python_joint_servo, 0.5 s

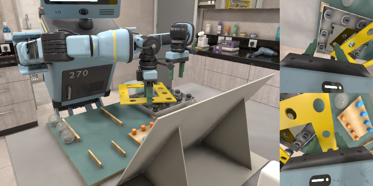R joints 132 -4 -95 73 101 -89 14, 502 92 99, 3 -2 -100, 89 -45 4, 55. L joints 130 71 -83 124 101 -101 58, 406 330 127, 0 0 -100, 6 -100 0, 57. Torso joints 355. Base. Camera 1111 -360 420, -77 52 -37, 56 83 0
right.servo_j([2.311, -0.076, -1.653, 1.277, 1.760, -1.547, 0.237])
right.gripper.move(0.055)
left.servo_j([2.264, 1.238, -1.454, 2.165, 1.767, -1.765, 1.005])
left.gripper.move(0.057)
torso.move(0.355)
base.move(0.000, 0.000, 0.000)

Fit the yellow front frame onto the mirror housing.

right.servo_j([2.340, -0.073, -1.676, 1.352, 1.811, -1.516, 0.678])
right.gripper.move(0.042)
left.servo_j([2.267, 1.238, -1.452, 2.165, 1.769, -1.766, 1.006])
